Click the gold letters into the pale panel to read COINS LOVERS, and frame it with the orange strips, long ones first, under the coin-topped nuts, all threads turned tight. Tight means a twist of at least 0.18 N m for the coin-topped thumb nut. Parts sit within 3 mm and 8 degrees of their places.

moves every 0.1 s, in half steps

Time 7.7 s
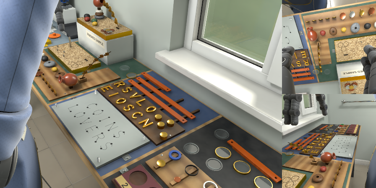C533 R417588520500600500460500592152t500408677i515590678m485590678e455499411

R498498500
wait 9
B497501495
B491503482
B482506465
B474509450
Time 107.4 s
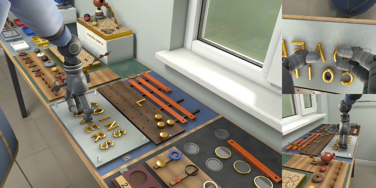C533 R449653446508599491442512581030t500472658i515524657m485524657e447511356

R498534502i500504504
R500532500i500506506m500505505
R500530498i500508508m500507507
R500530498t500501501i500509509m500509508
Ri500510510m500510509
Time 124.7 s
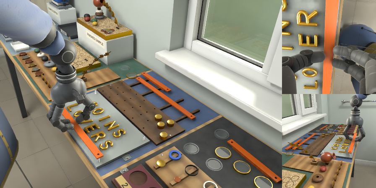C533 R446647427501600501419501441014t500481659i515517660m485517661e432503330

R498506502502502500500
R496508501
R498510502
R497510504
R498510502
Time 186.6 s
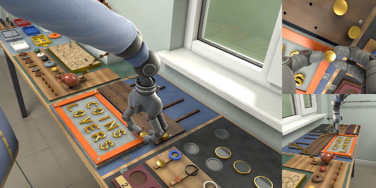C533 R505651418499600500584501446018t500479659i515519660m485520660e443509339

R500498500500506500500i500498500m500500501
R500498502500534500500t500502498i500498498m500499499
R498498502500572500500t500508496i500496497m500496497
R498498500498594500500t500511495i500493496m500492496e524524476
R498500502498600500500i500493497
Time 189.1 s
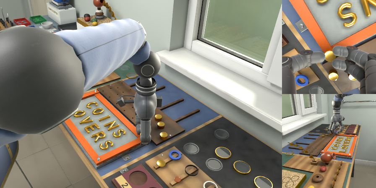C533 R505650418500600500496500600014t500481658i515516660m485518660e467539317

R498502502500596500500e515524492
R498500502500596502500
R500500502498596502500e517522497
R500500502498594500500
R500502502498592500500e513522494
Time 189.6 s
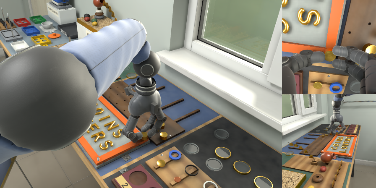C533 R505650418500600500581500559014t500481658i515516660m485518660e471544315

R500500500500564500500
R500500500500526500500
hold
hold
R498498502500500500500
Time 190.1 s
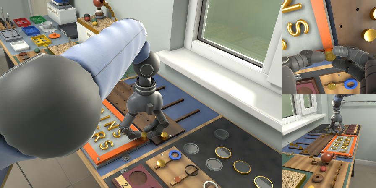C533 R505650418500600500594500533014t500481658i515516660m485518660e472546315

hold
hold
hold
R498498502500500500500
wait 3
R498500500500496500500t500507497i500493497m500493497e498496500
R500500500500494500500t500503499i500497499m500497499e491488503
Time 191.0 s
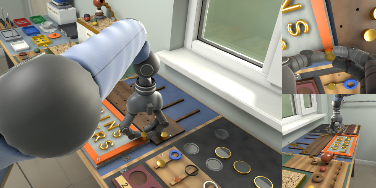C533 R505650418500600500594500534014t500481658i515516660m485518660e472545315

R500500500500494500500t500499500i500501500m500501500e489484504
R500500500500488500500t500498500i500502500m500502500e489484504
R500500500500458500500t500497500i500504500m500504500e489482504
R500500500500424500500t500497500i500504500m500504500
R498498502500406500500e489482506
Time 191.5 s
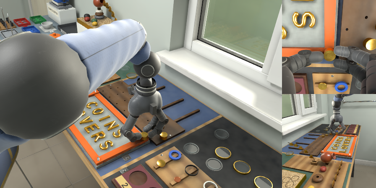C533 R505651418500600500584500555019t500478658i515519660m485520660e468540316

R498498502500404500500
R498496502500404500500i500502500e487480506
R500498502502404500500t500500501
R500498502502406500500
R500498502500410500500t500500501
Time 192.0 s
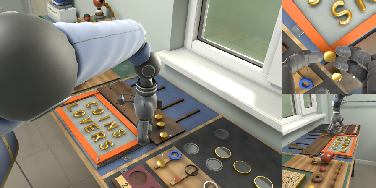C533 R505651418499600500501500600023t500476658i515522660m485522660e465535318

R500496502500412498500
R500496502500410498500
R498498502500406500500e488484510
R497498504500404500500
R499496504500402500500e484478514
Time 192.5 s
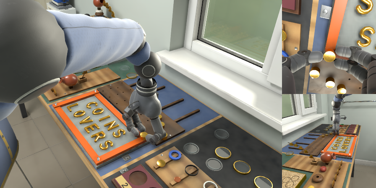C533 R505651418500600500424500565024t500476659i515522660m485522660e462530321

R500498502500400500500
R498498502500400500500e484478514
R498498502502400500500
R497496504502400500500e482478513
R498496502500400498500
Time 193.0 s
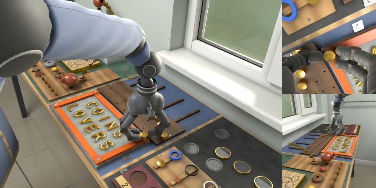C533 R505651418499600500401499486024t500476659i515523660m485522660e457524325

R497496504500400498500e481476519
R498498502500400500500
R498498502502400500500e481478519
R498498502502400500500
R498496502500400498500
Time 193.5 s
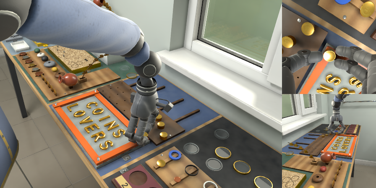C533 R505651418499600500461500408024t500476659i515523660m485522660e450516331

R498498502500400498500e480478523
R498496502500400500500
R498498502500400500500e478480523
R498498502502402500500
R496498499502400500500e478480525
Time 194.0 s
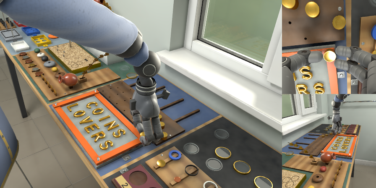C533 R505651418499600500551500414024t500476659i515523660m485522660e444510337

R498496500500404500500
R498496502500438500500
R498498502500478500500
R500498500
hold
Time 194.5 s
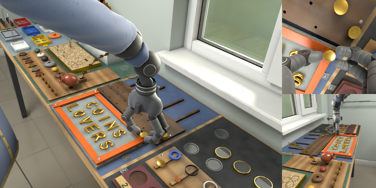C533 R505651418499600500585501447024t500476659i515523660m485522660e440507341

Rt500504500i500497500m500497500
Rt500505500i500495500m500495500e508508491
R498498502500504500500t500505500e515514482
R498498500500506500500t500499499i500495500m500495500e520516479
R500498502500510500500t500498499i500495500m500495500e524520476
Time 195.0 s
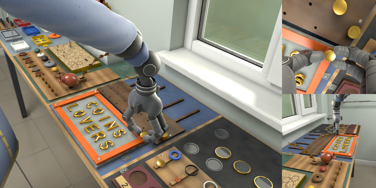C533 R505650418499600500583501445016t500479659i515518660m485518660e442509338

R500500502500540500500t500502498i500499499m500499499e544540456
R497498504500576500500t500509496i500496497m500496497e551550450
R498500502498596500500t500514493i500492495m500491495e559560447
R498500502498602500500t500514493i500490495m500490495
R498500502498602500500t500514493i500489494m500489494
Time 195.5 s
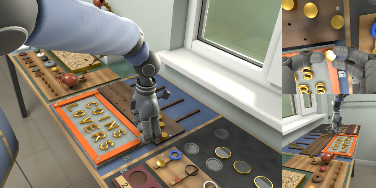C533 R505650418500600500540500408014t500480657i515517660m485517659e454521327

R498500502498600500500i500488494
R498500502500600500500m500488494
R498500500500600500500t500513494e523528484
R498500500500600502500
R498500502500600502500e520526487
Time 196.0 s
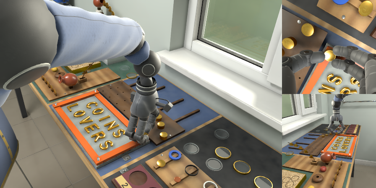C533 R505650418500600500442500419013t500481658i515517660m485517660e460528322

R498500502498602500500
R498500502498600500500
R496500501500600500500e520528487
R496500501500596500500e513518492
R496500501498590502500e508510499
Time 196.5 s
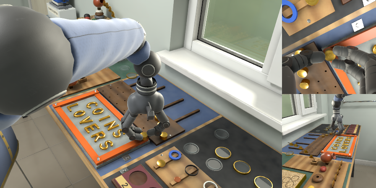C533 R505650418500600501401500489013t500481658i515517660m485516660e464534319

R496500501500590502500e509514497
R496500501500592500500
R496500501500594500500
R496500501498596500500e517522493
R496500501498596502500
